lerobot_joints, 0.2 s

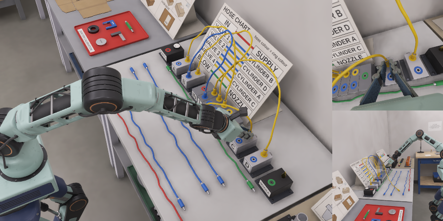R joints 35 51 23 88 19 3 -46, 754 -180 80, 70 1 -71, 2 -100 0, 12. Torso joints 377. Base. Camera 149 -757 1121, 29 58 -76, 90 -44 0
{"j1.pos": 34.9, "j2.pos": 50.9, "j3.pos": 23.3, "j4.pos": 87.5, "j5.pos": 19.0, "j6.pos": 2.9, "j7.pos": -45.9, "grip.pos": 9, "t1.pos": 376.6, "forward.pos": 0.0, "left.pos": 0.0, "turn_left.pos": 0.0}

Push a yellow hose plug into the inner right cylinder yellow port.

{"j1.pos": 35.4, "j2.pos": 52.3, "j3.pos": 23.9, "j4.pos": 87.6, "j5.pos": 18.7, "j6.pos": 2.1, "j7.pos": -46.4, "grip.pos": 0, "t1.pos": 375.8, "forward.pos": 0.0, "left.pos": 0.0, "turn_left.pos": 0.0}
